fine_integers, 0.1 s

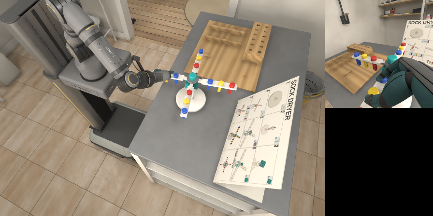R 447 43 1053, -22 74 -64, 96 27 -2, 21, tips 12 17 105, 12 63 106, 6 37 55. Base. Camera 707 -454 1717, -26 43 -87, 91 40 -7
44741,4344,105329,-14316,-18667,-6435,2092,1243,1662,10456,1203,6290,10556,573,3737,5494,0,0,0

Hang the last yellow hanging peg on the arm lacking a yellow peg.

41954,1497,109428,-14745,-19209,-5993,3650,1250,544,10453,1296,7331,10550,573,3637,6094,-1,-5,1
